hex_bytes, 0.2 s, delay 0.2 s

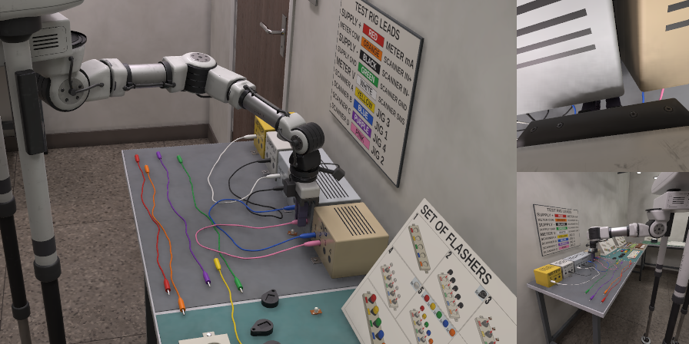R 148 900 1432, 1 100 0, 25 0 -97, 10. Base. Camera 946, 2 47 88, 100 -5 0

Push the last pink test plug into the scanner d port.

7F88017D9800800800CD9800800800
